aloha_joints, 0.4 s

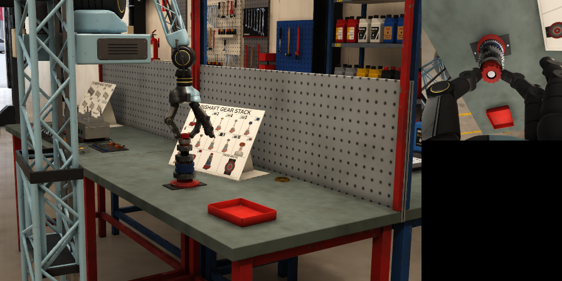R joints -60 56 -23 123 78 18 -22, 452 319 202, 1 -1 -100, 99 -16 1, 30, tips 0 -29 175, 30 95 176, 0 25 177, -30 94 176. Torso joints 872. Camera -355 -1657 544, 41 89 -17, 91 -42 1
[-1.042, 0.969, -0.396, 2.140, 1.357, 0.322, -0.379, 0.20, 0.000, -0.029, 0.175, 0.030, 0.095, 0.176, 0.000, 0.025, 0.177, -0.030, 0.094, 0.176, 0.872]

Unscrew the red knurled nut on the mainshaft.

[-0.930, 0.938, -0.270, 2.134, 1.184, 0.229, -1.015, 0.10, 0.000, -0.013, 0.170, 0.030, 0.095, 0.176, 0.000, 0.004, 0.169, -0.030, 0.094, 0.176, 0.872]
